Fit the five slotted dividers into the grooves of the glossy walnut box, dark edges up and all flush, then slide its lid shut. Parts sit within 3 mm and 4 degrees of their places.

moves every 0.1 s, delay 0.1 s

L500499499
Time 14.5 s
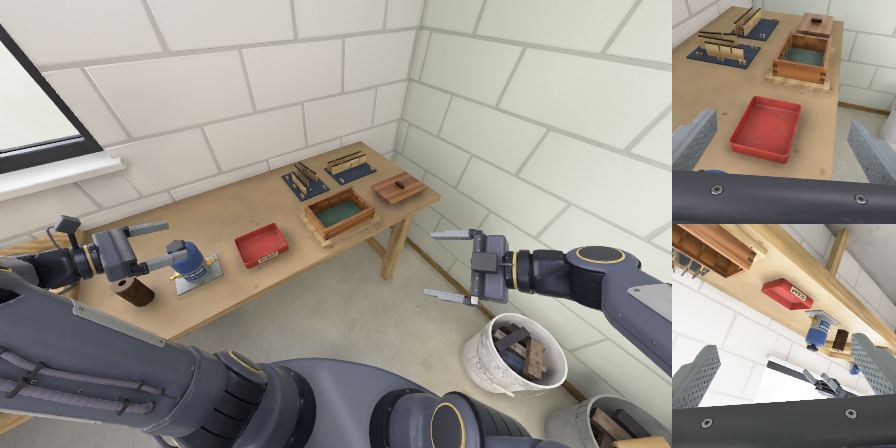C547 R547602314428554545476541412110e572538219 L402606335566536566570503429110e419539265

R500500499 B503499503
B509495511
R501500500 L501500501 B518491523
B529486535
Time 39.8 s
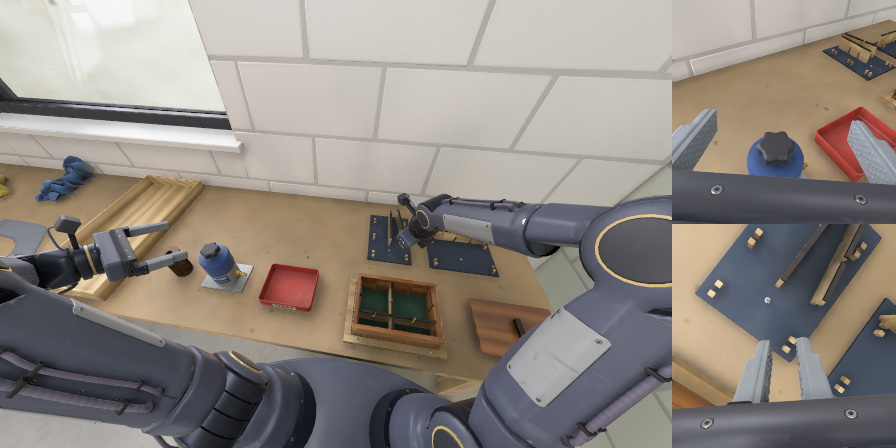C547 R554641362499593536585482549020e572542279 L402607335565536566570503429110e419539265

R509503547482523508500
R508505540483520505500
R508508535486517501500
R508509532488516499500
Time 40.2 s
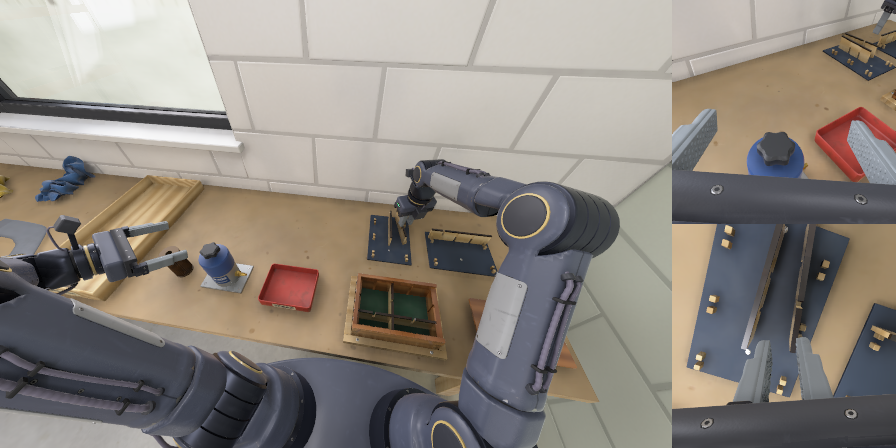C547 R558643382497599514598500521020e568557301 L402607335565536566570503429110e419539265

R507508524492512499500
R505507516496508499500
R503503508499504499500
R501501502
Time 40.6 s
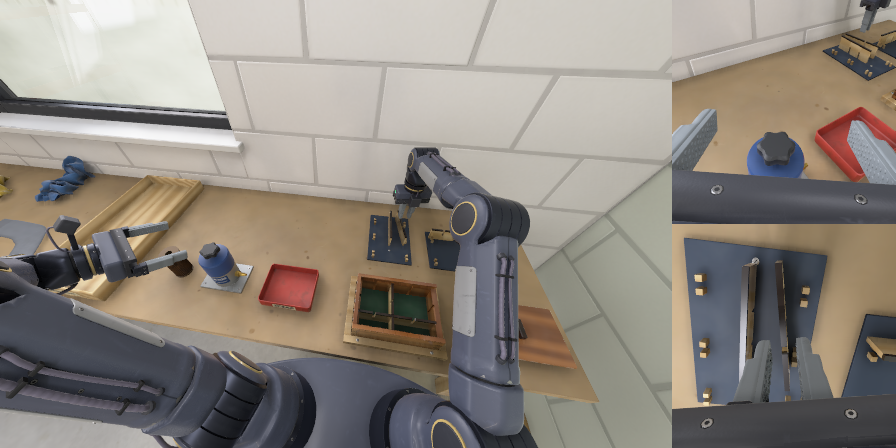C547 R561647393499600500600501503020e563573315 L402607335566536566570503429110e419538265

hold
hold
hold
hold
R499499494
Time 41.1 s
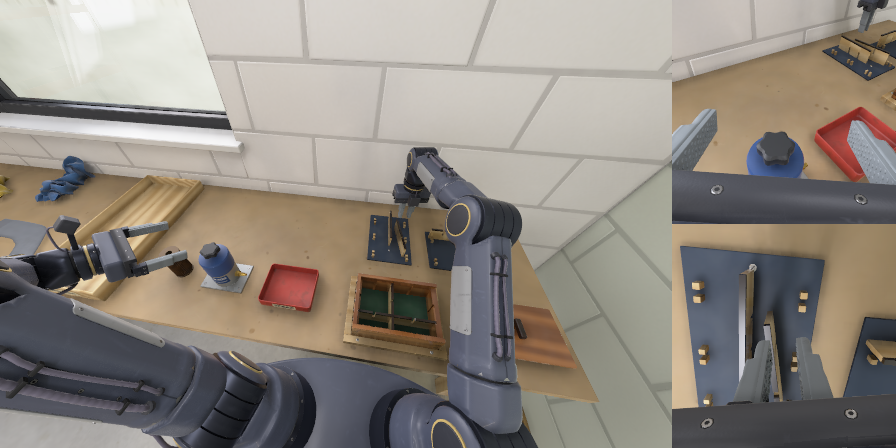C547 R561647393500600500600500502020e563574316 L402607335566536566570503429110e419539265

R498499487
R495499475
R492499466
R493499470
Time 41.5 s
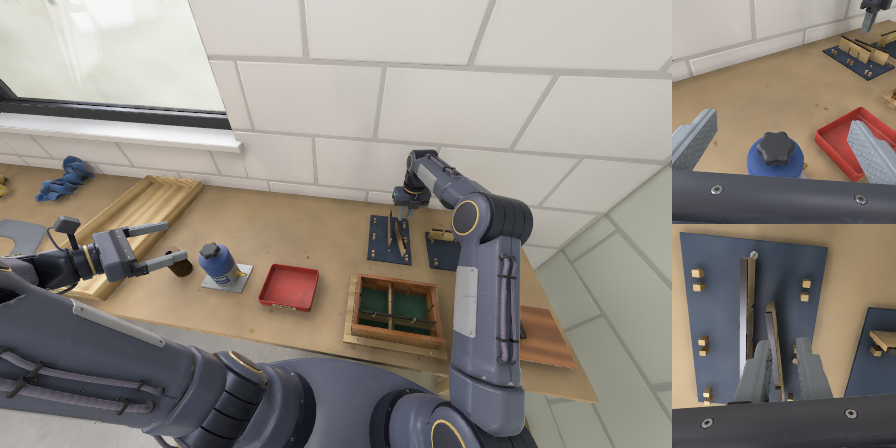C547 R560647389500600501600500502020e563569312 L402607335566536566570503429110e419539265

R495499480
R498500491499500500500
hold
hold
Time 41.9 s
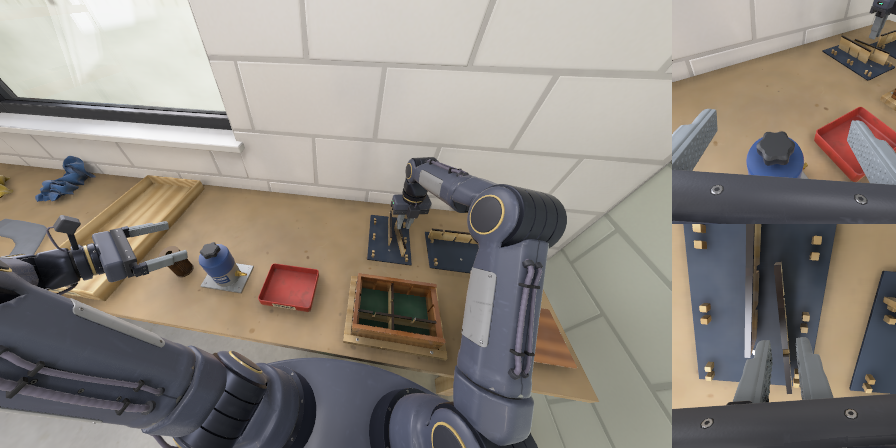C547 R557647380500600500600500502020e564561307 L402607335566536566570503429110e419539265

hold
R501504499
R501509499
R501515499
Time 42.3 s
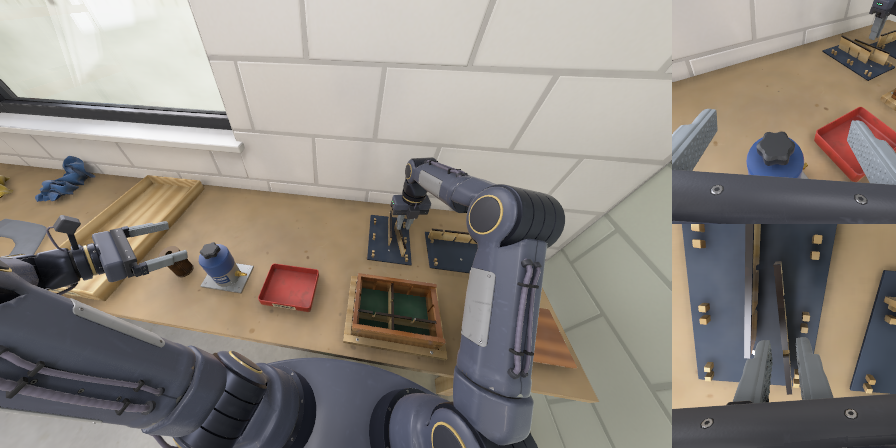C547 R557648380500600500600500502020e564562307 L402607335566536566570503429110e419539265

R501517499
R501518498
R500517499
R500513499
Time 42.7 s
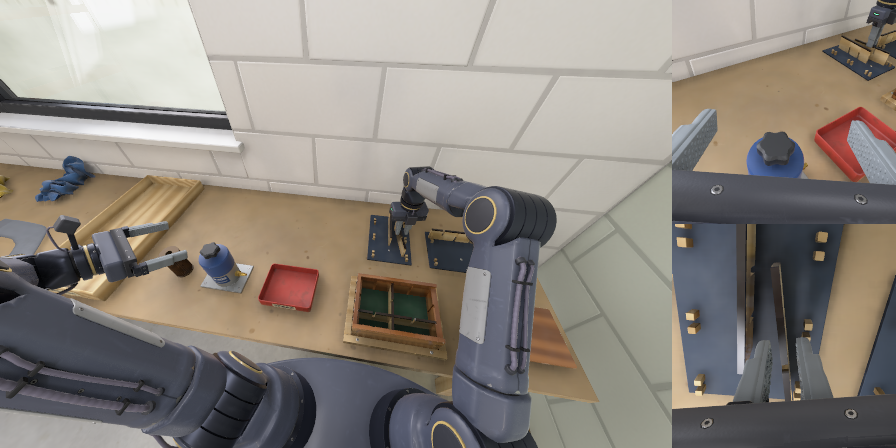C547 R557656380500600500600500502020e564564309 L402607335566536566570503429110e419539265

R500510499
hold
R501501499
hold
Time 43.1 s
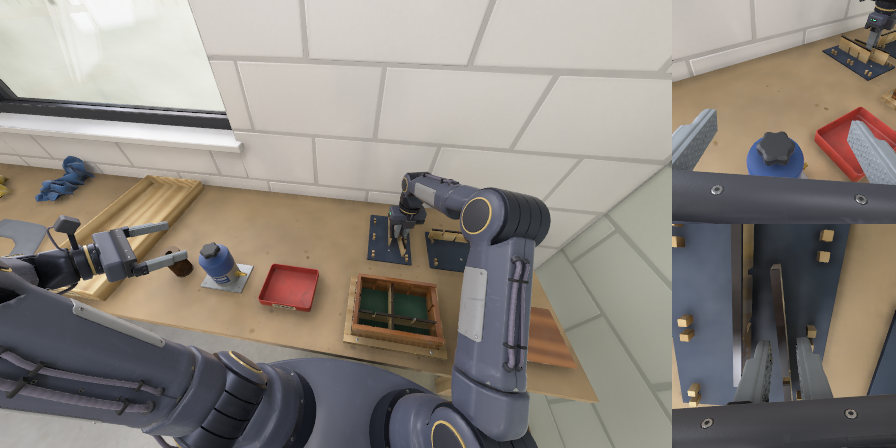C547 R557659380500600500600500502020e564565310 L402607335566536566570503429110e419539265

R501499499500500500480
hold
hold
hold
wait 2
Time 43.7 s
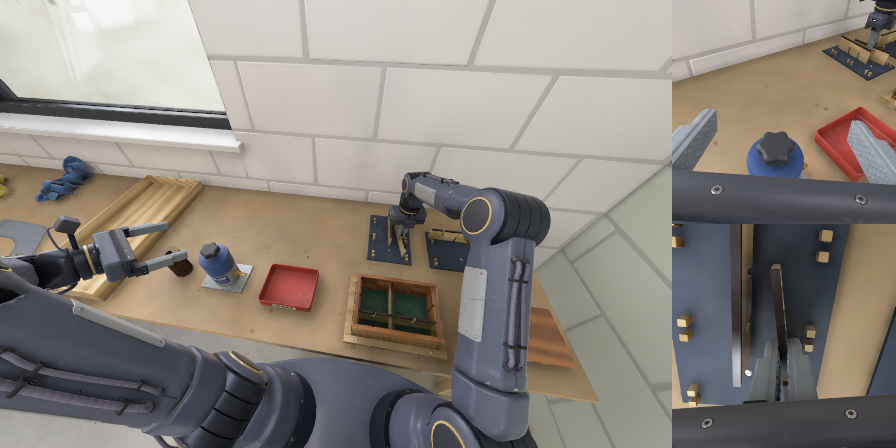C547 R557659380500600500600500502005e564565310 L402607335566536566570503429110e419539265

hold
hold
R500494499
R500486499
R500470499
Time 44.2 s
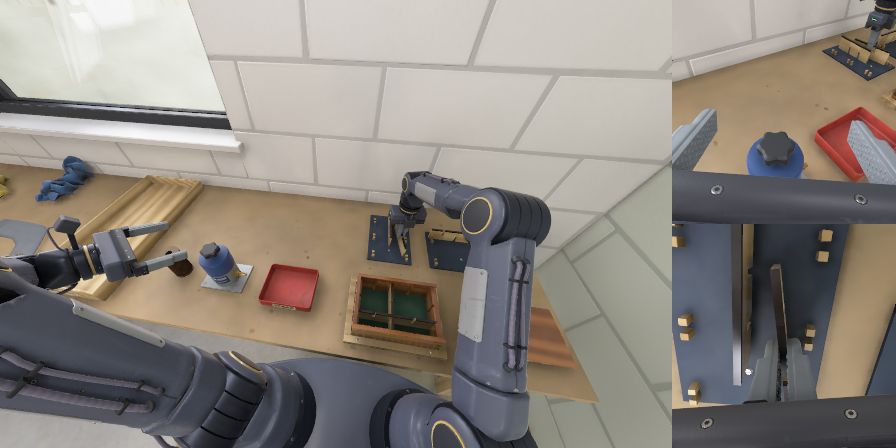C547 R557658380500600500600500502005e564565310 L402607335566536566570503429110e419539265

R501458499
R500452497500497500500
R500455493500493500500
R499466484500481500500
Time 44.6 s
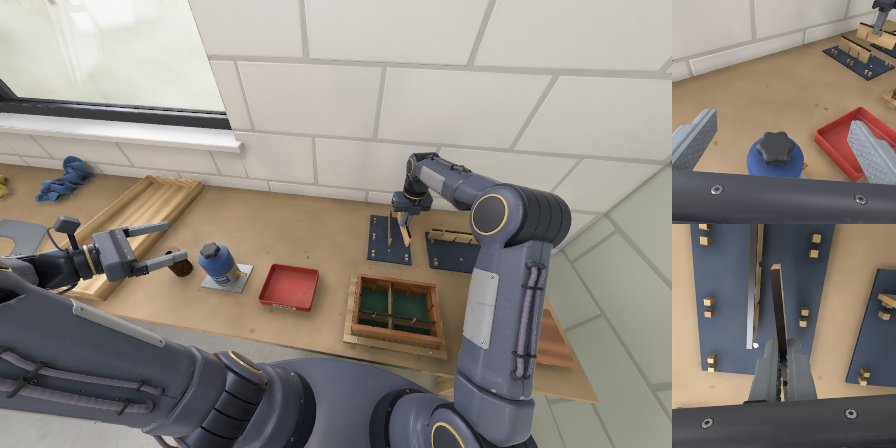C547 R557641379500600500600500505005e564560305 L402607335566536566570503429110e419539265

R499479473500469500500
R499491465500460500500
R499497462500457500500
R498499462499455500500
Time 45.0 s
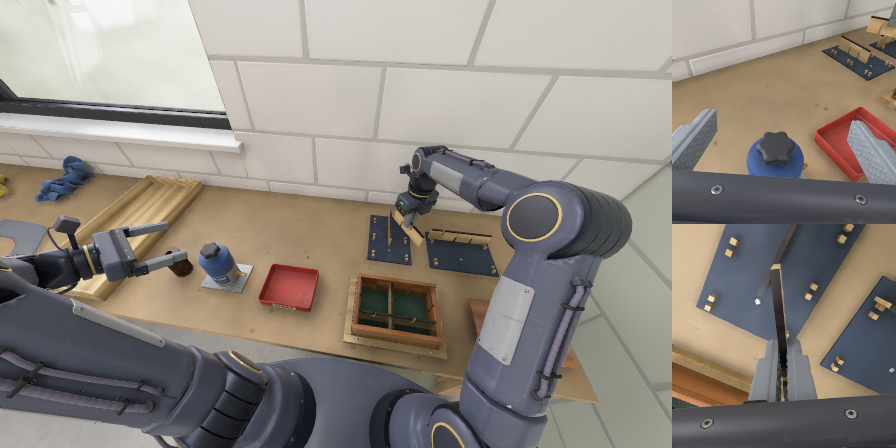C547 R556634369500600500588500548005e568552296 L402607335566536566570503429110e419539265

R498499462499455500500
R497499462499454500500
R498499462500455500500
R498499462500455500500
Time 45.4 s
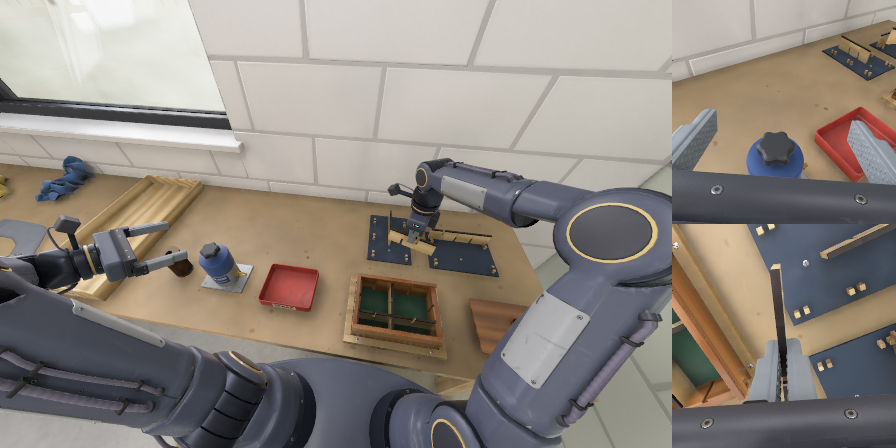C547 R555634353500600500541500591005e574546285 L402607335566536566570503429110e419539265

R498500461500455500500
R497500462499455500500
R498499461499454500500
R498499462500454500500
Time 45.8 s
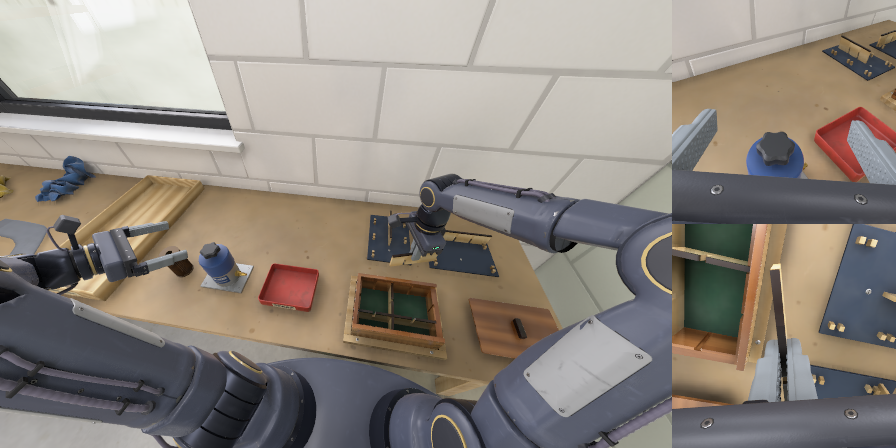C547 R554634336501600500470500595005e580541270 L402607335566536566570503429110e419539265

R497499462500455500500
R497499461500454500500
R498499462499455500500
R498500463499456500500
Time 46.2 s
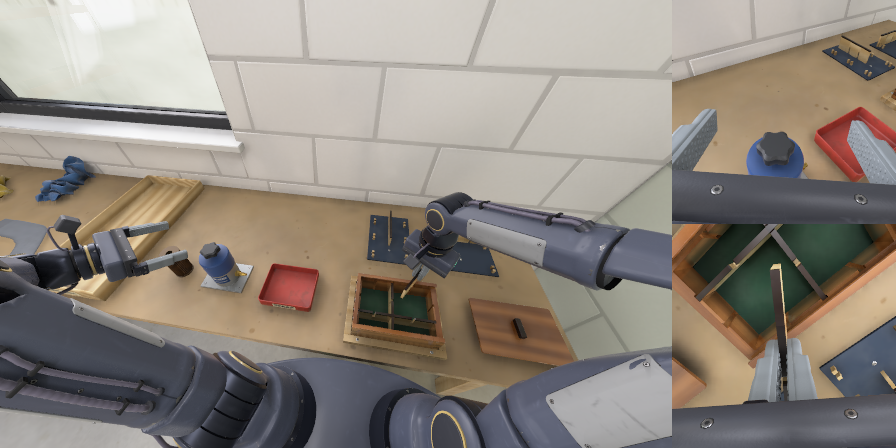C547 R552634321501600501418500558005e582539258 L402607335566536566570503429110e419539265

R498501466499460500500
R499505476500471500500
R499509486500483501500
R500510494500493501500
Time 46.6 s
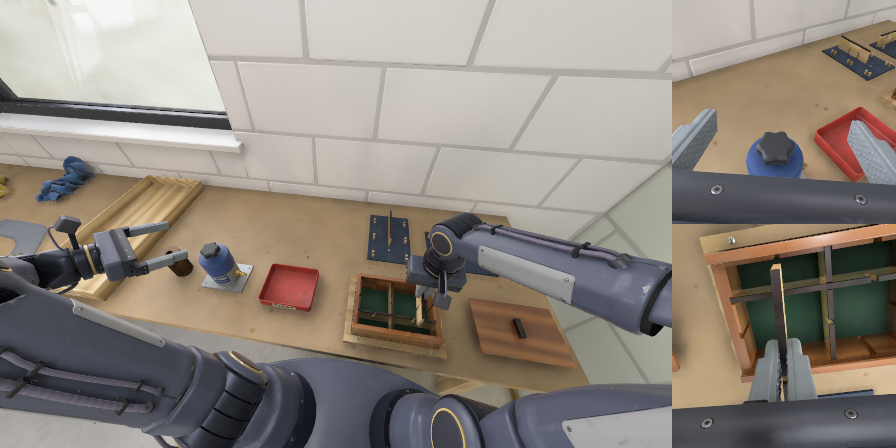C547 R552635311501600501402501520005e582538250 L402606335566536566570503429110e419539266

R500509497
R501505499
hold
hold
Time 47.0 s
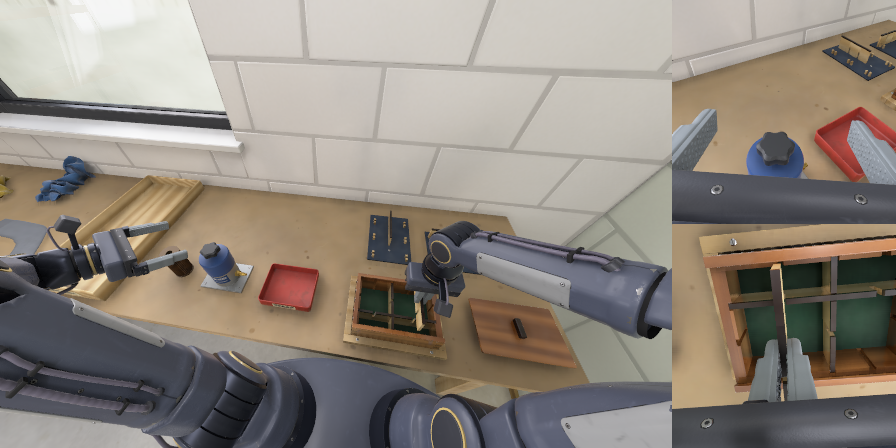C547 R551638310500600501401500517005e582538251 L402607335566536566570503429110e419539265

hold
R499503499504500499500
R499506499508500498500
R499509498509500498500
R500510497507500499500
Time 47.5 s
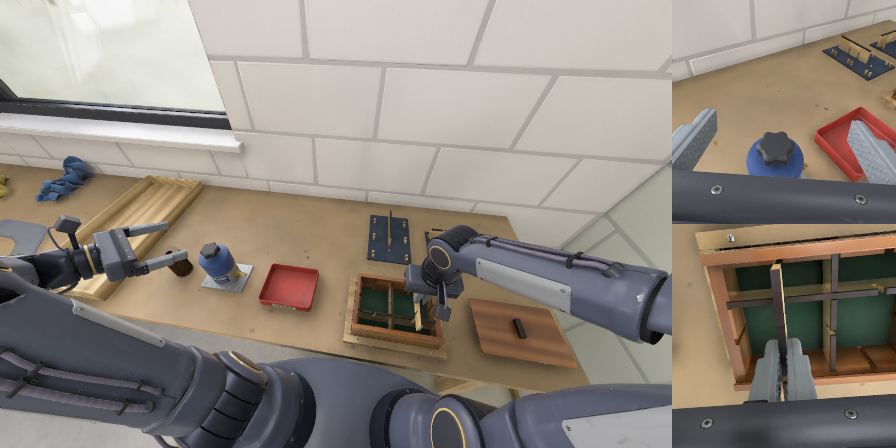C547 R551640310501600505401501517005e581537250 L402607335566536566570503429110e419539265

R500511498504500500500
R500510498
R500508498499499500500
R501506498496500501500
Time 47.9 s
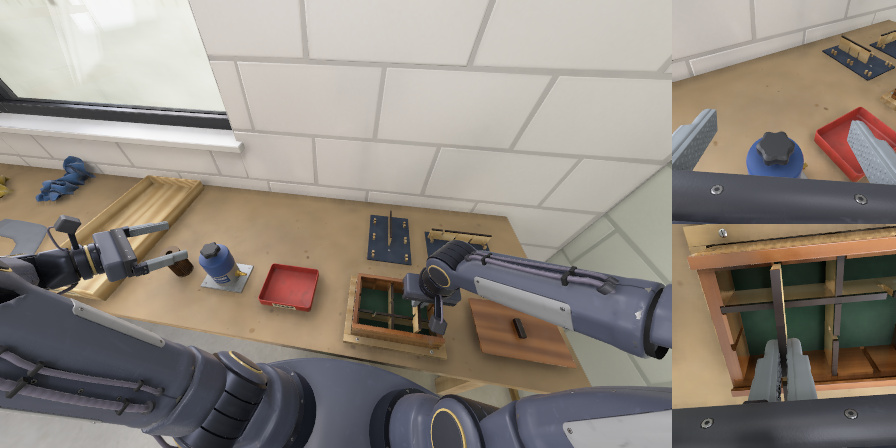C547 R551644310502599512401500517005e581537250 L402607335566536566570503429110e419539265

R501505499494500501500
R501506499493500501500
R501508500494500501500
R501512500495500501500
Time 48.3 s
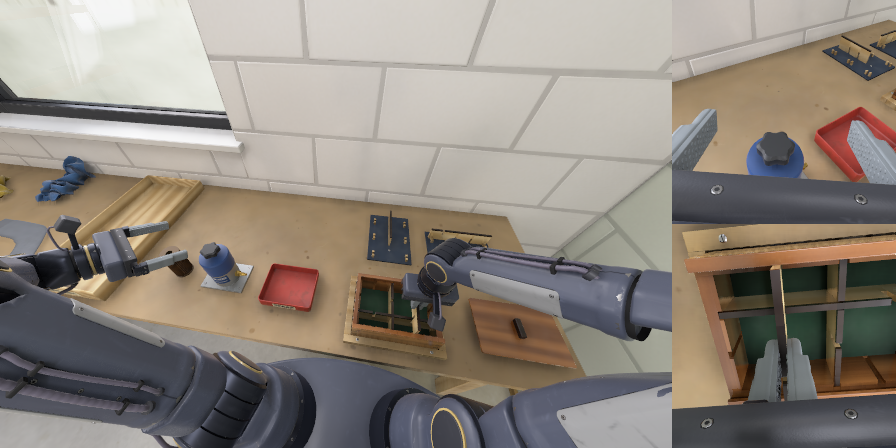C547 R551646310501600505401500516005e582538255 L402607335566536566570503429110e419539265

R501516500
R500518500499500500500
R500519500
R501517500
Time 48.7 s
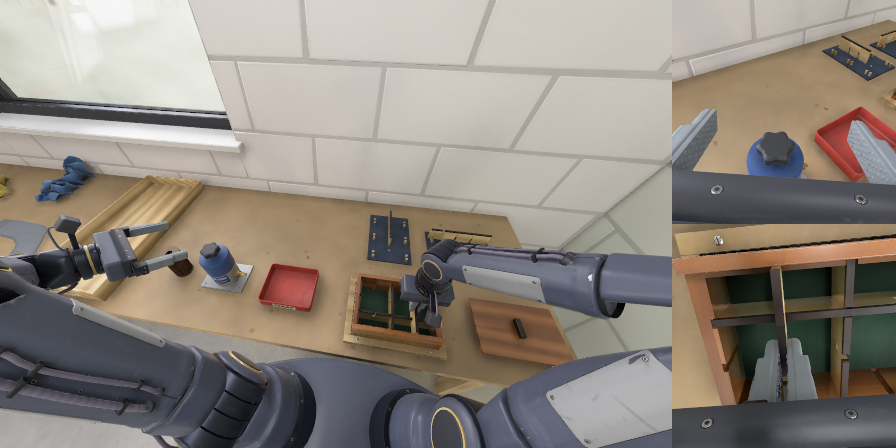C547 R551653310500600500401500516005e583540263 L402607335566536566570503429110e419539265

R501513499
R500508499
R500504499
hold
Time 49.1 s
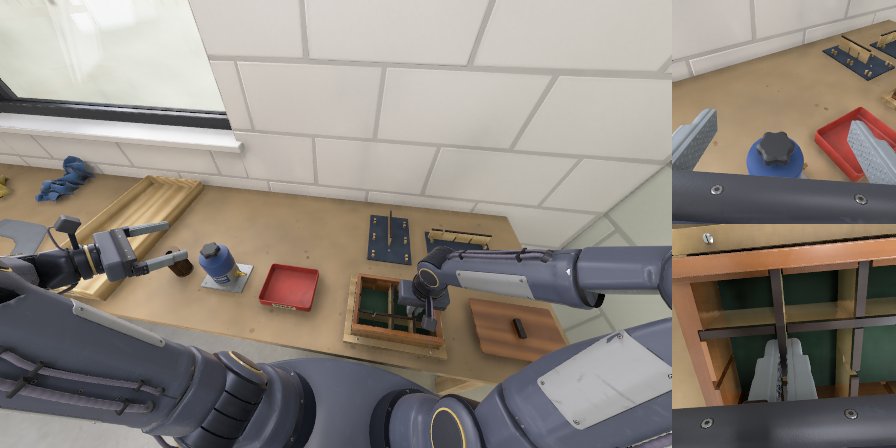C547 R551659310500600500401500516005e584542268 L402607335566536566570503429110e419539265

hold
R501501499500500500515
hold
hold
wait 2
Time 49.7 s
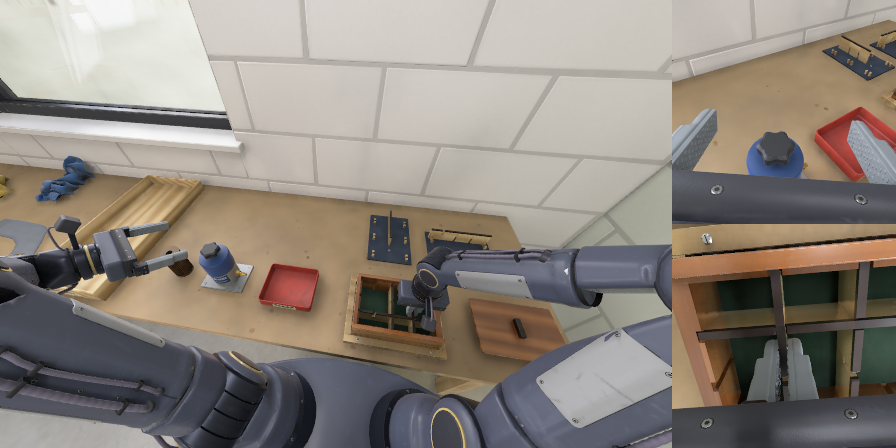C547 R551659310501600500401500516013e584542269 L402607335566536566570503429110e419539265

hold
R500497499
R500492499
R500481500
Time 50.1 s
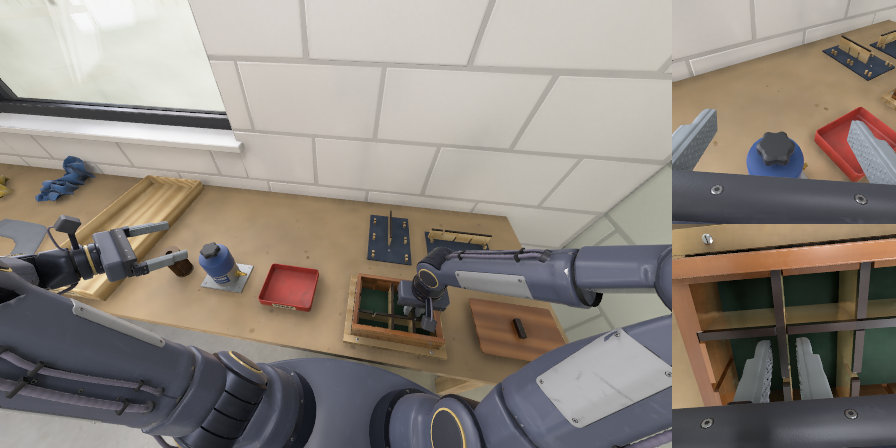C547 R551658310501600500401500516020e584542268 L402607335566536566570503429110e419539265

R501469500
R502464501500501500500
R506467505501504500500
R515476516504510500500
